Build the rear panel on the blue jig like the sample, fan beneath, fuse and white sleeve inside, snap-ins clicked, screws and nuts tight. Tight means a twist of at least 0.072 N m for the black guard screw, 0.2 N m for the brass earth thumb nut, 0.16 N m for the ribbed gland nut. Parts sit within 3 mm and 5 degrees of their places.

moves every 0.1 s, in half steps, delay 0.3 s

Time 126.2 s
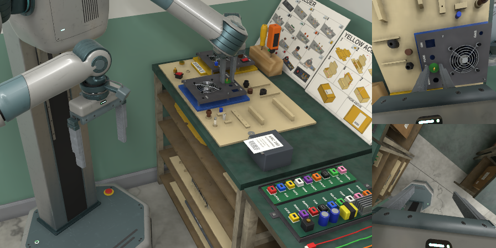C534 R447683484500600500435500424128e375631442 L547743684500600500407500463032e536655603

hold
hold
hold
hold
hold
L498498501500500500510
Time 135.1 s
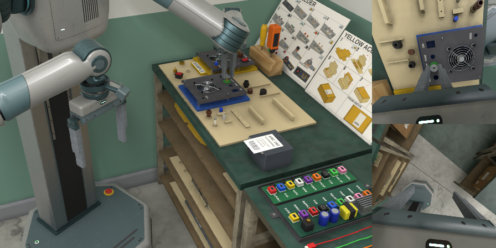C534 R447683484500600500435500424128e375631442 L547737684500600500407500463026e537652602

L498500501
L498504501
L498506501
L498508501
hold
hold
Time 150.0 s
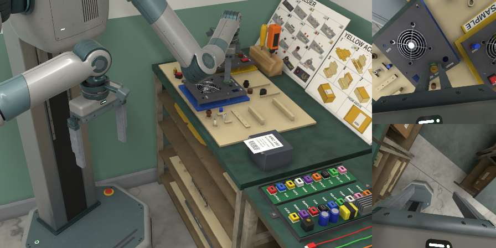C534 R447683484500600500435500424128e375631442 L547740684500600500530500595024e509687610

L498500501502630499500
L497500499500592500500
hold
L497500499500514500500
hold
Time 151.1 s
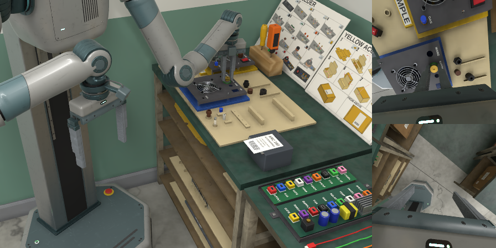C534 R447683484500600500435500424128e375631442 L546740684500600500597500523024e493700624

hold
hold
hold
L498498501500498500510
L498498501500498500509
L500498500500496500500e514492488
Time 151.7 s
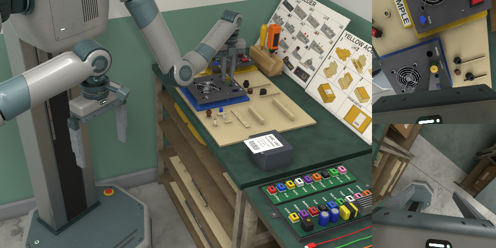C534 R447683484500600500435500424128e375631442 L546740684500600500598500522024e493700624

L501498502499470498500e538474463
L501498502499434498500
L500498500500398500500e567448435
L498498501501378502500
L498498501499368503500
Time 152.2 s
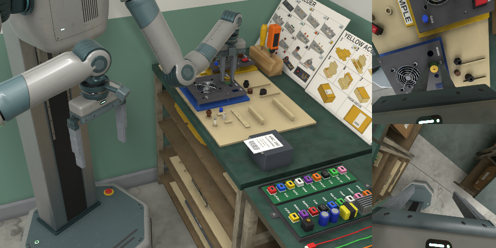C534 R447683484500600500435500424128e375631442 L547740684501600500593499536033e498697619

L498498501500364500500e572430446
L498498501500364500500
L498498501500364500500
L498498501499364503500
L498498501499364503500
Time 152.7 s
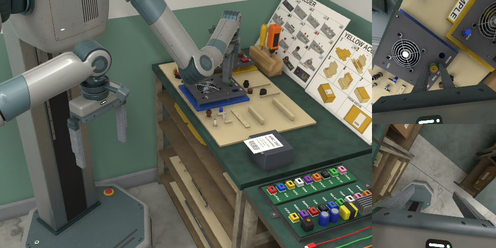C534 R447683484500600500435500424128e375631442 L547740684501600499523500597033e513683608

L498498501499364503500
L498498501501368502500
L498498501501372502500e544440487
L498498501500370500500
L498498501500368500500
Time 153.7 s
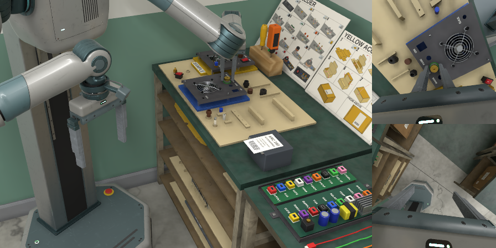C534 R447683484500600500435500424128e375631442 L547740684501600500402500480033e536654603

L498498501498362501500
L498498501500362500500
L500498500500364500500
L498498501500364500500
L498498501500364500500
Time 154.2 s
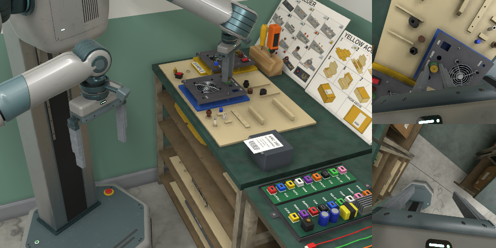C534 R447683484500600500435500424128e375631442 L547740684500600500466500406033e545639608

L497498499498364501500
L497498499498374501500
L500498500500412500500
hold
hold
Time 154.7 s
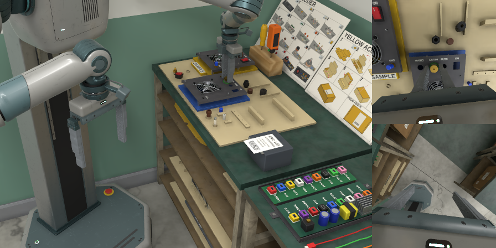C534 R447683484500600500435500424128e375631442 L547740684501600500562499421033e551624616

L497498499500498500489
hold
hold
L497498499500500500496
L497498499500512500500
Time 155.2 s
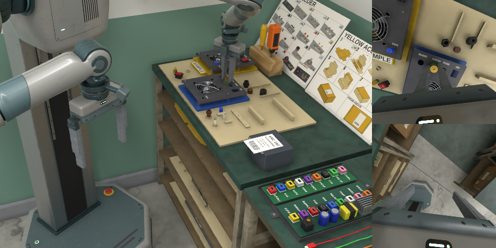C534 R447683484500600500435500424128e375631442 L547740684500600500576500435024e551622617

L497498499500552500500
L497498499500596500500
L497498499500626500500
L497498499500636500500e471568457
L497498499500638500500
L498498501500638500500
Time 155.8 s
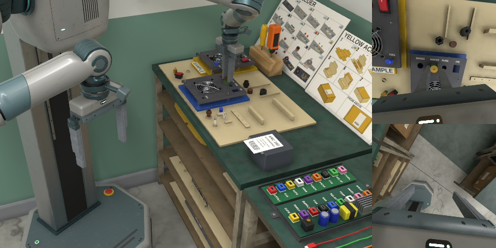C534 R447683484500600500435500424128e375631442 L547740684500600500540500409024e549628613

L498498501500638500500
L498498501500640500500
L498498501502640499500
L498498501502640499500
L498498501502638499500
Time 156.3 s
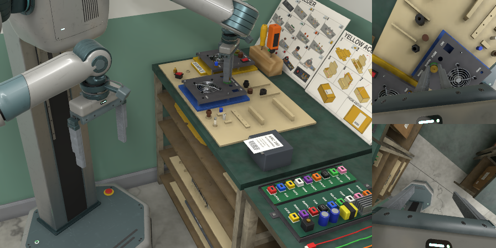C534 R447683484500600500435500424128e375631442 L547740684500600500442500418024e542643606

L498498501500638500500
L498498501500638500500
L498498501500640500500
L498498501502640499500
L498498501502640499500
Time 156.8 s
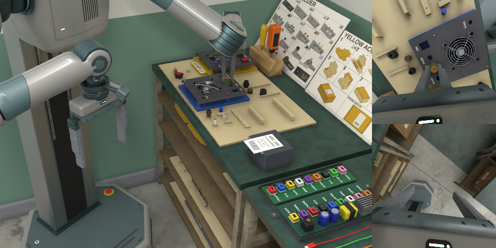C534 R447683484500600500435500424128e375631442 L547740684500600500400500509024e533658603

L498498501502638499500
L498498501500638500500
L498498501500638500500
L498498501500640500500e440570529
L498498501500640500500
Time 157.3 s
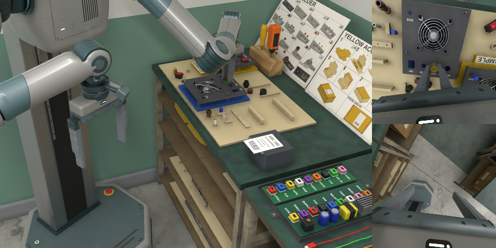C534 R447683484500600500435500424128e375631442 L547740684500600500457500590024e520675604

L498498501500638500500
L498498501502638499500
L498498501501638497500e429560555
L498498501499638498500
L498498501500638500500e432550567
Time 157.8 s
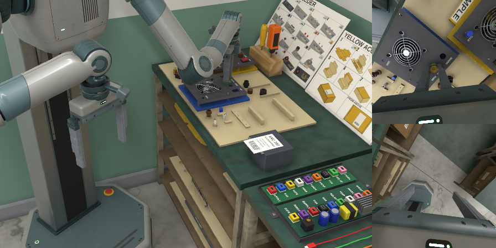C534 R447683484500600500435500424128e375631442 L547740684500600500556500583024e506691613

L498498501500638500500e434544571
L498498501500628500500e452530551
L498498501500588500500
L498498501500544500500
hold
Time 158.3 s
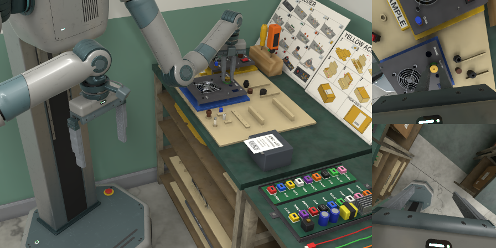C534 R447683484500600500435500424128e375631442 L547740684500600500600500495024e492701627

hold
hold
L497498499500500500510
L497498499500500500509e506496491
hold
hold
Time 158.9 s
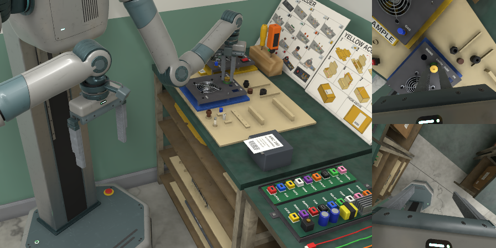C534 R447683484500600500435500424128e375631442 L547740684500600500597500475024e490702629

L501498502499490498500
L501498502499450498500
L499498503500406500500e550468442
L498498501500374500500
L497498499501364502500
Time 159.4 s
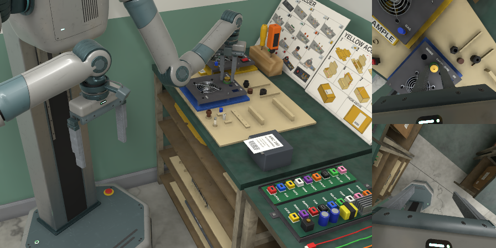C534 R447683484500600500435500424128e375631442 L547740684500600500598500478033e492701627

L497498499501362502500e571440430
L497498499501364502500
L497498499501364502500
L498498501501364502500e570430453
L498498501500364500500
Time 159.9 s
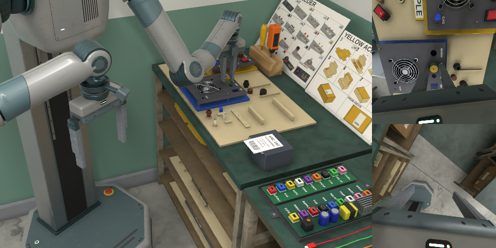C534 R447683483500600500435500424128e375631442 L547740684501600500576500565033e506690612

L498498501500364500500
L498498501498362501500
L498498501499362503500e563422479
L498498501499362503500
L498498501501364502500
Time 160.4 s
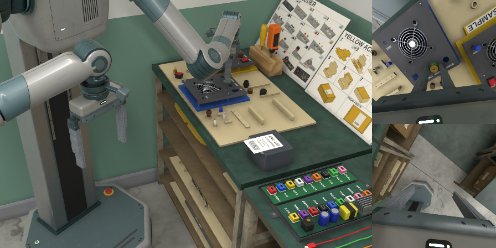C534 R447683483500600500435500424128e375631442 L547740684501600500485500599033e521675604

L498498501500364500500
L498498501500364500500
L498498501500364500500
L498498501500364500500
L498498501500362500500
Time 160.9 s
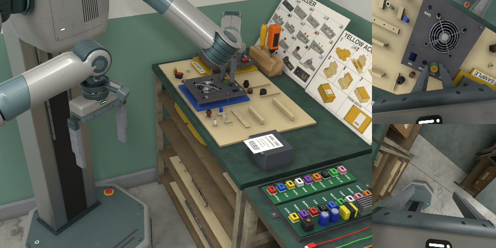C534 R447683483500600500435500424128e375631442 L547740684500600500407500538033e533659603

L498498501498362501500
L498498501498362501500
L498498501500364500500
L497498499501364502500
L498498501501364502500
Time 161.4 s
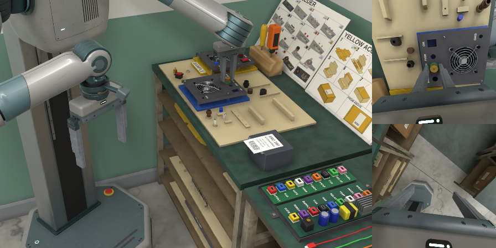C534 R447683484500600500435500424128e375631442 L547740684500600500420500440033e542643606

L497498499500362500500
L498498501500362500500
L498498501500362500500
L498498501500374500500
L498498501500414500500
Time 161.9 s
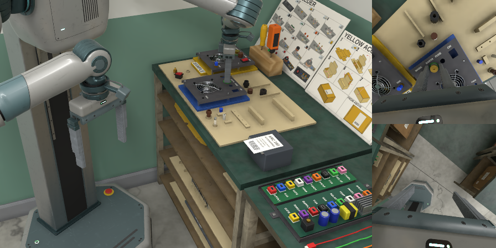C534 R447683484500600500435500424128e375631442 L547740684500600500510500400033e549629612

L497498499500456500500
hold
L499498498500498500488
hold
L498498501
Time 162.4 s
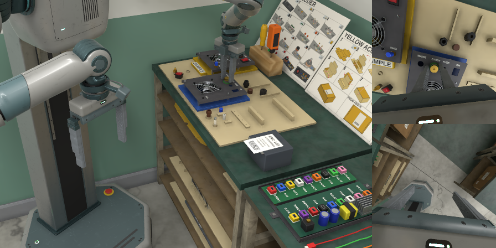C534 R447683484500600500435500424128e375631442 L547740684500600500571500430033e552621618

hold
L498498501500512500496
L498498501500552500500
L498498501500596500500
L498498501500626500500
L498498501500636500500
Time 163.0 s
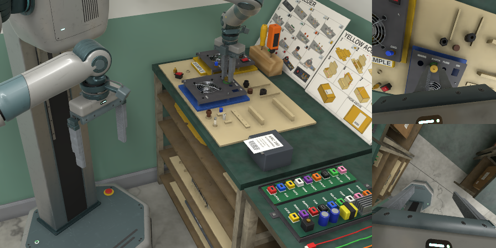C534 R447683484500600500435500424128e375631442 L547740684500600500569500427024e551622617

L498498501500638500500
L498498501500638500500
L498498501500638500500
L498498501499640498500
L498498501499640498500
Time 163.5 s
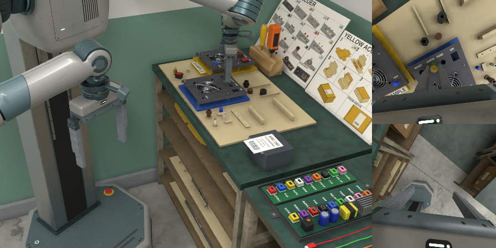C534 R447683484500600500435500424128e375631442 L547740684500600500483500401024e546635609

L498498501502640499500
L498498501502638499500
L497498499502638499500
L497498499500638500500
L497498499500640500500
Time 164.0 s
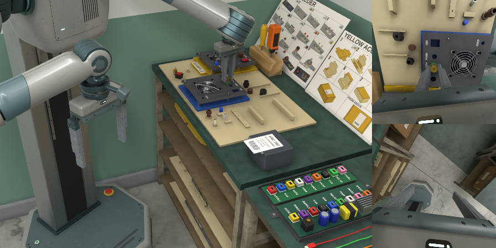C534 R447683484500600500435500424128e375631442 L547740684500600500406500465024e538650604

L497498499500640500500
L497498499500640500500
L497498499500638500500
L498498501500638500500
L498498501500638500500
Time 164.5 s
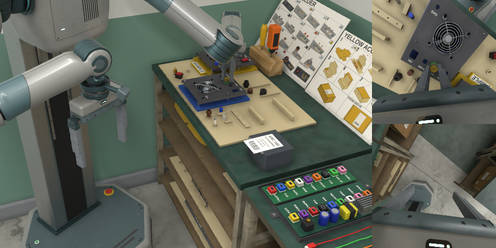C534 R447683484500600500435500424128e375631442 L547740684500600500422500563024e527666603

L498498501502638499500e438570522
L498498501502638499500
L498498501501638497500
L498498501500640500500e431566544
L498498501500640500500
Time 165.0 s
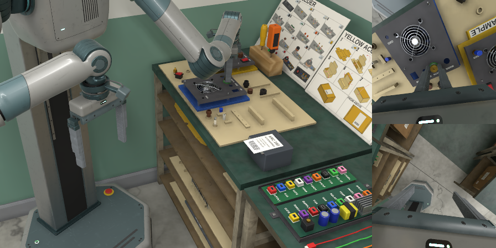C534 R447683484500600500435500424128e375631442 L547741684500600500514500599024e514682607

L498498501500640500500
L498498501499638498500e430556564
L498498501499638498500
L498500501499628498500e439542567
L498500501502588499500
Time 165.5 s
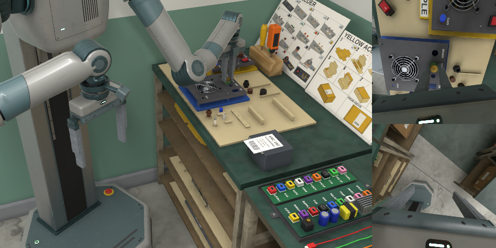C534 R447683484500600500435500424128e375631442 L547741684500600500593500537024e498696619

L498500501502544499500
hold
hold
hold
L498498501498498501510
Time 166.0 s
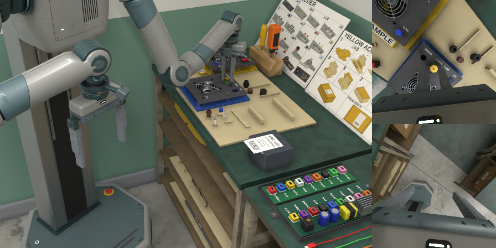C534 R447683484500600500435500424128e375631442 L547741684500600500595500468024e490702628

L498498501498498501509
L499496503499488498500
L499498503499450498500
L498498501500406500500e551466439
L500498500500374500500
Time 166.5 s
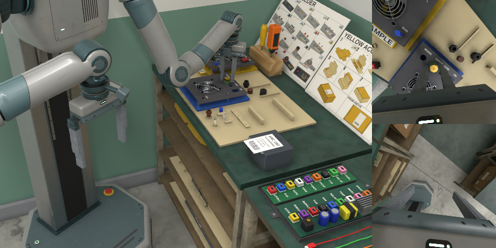C534 R447683484500600500435500424128e375631442 L547741684500600500595500469033e490702628

L499498498501364502500
L498498501501360502500e573440429
L498498501501362502500
L498498501500362500500
L498498501501362502500e570428450
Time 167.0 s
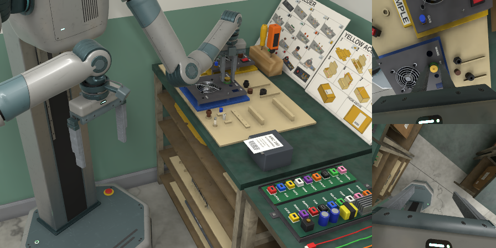C534 R447683483500600500435500424128e375631442 L547741684500600499591500542033e503693615

L498498501501360502500
L498498501499360503500
L497498499500362500500
L497498502500362500500e563422479
L497498499500362500500
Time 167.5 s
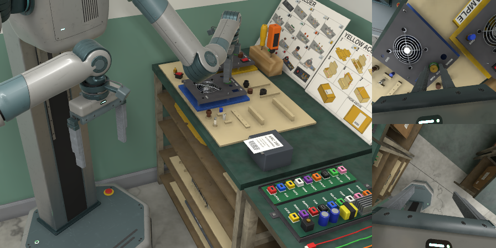C534 R447683483500600500435500424128e375631442 L547740684500600500509500600033e518678605

L498498501498362501500
L498498501499362503500
L498498501499362503500
L498498501501362502500
L497498499500362500500
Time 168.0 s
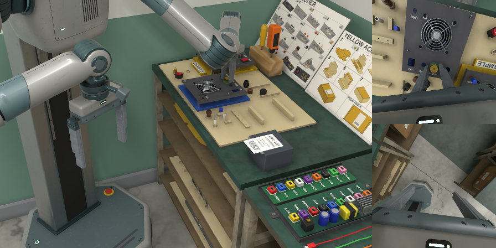C534 R447683483500600500435500424128e375631442 L547741684501600500419501559033e531661603

L498498501500360500500
L498498501500360500500
L498498501500360500500
L498498501500362500500
L498498501500362500500
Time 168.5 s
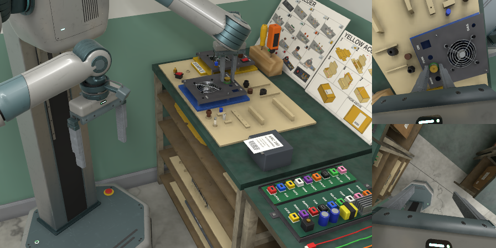C534 R447683483500600500435500424128e375631442 L547741684500600500408500460033e541646605

L498498501500362500500
L497498499498362501500
L498498501498362501500
L498498501500360500500
L498498501500372500500
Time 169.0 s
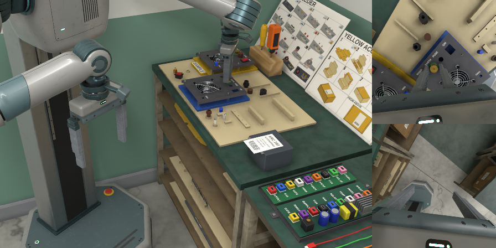C534 R447683484500600500435500424128e375631442 L547741684501600500488500401033e548631611

L497498499500412500500
L497498499500456500500
hold
L498498501501498502488
hold
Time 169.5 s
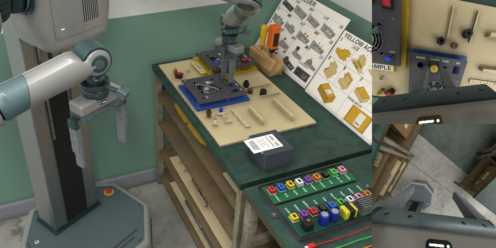C534 R447683484500600500435500424128e375631442 L547741684501600500569499428033e552620619

hold
hold
L498498501499510498500
L498498501499550498496
L498498501500596500500
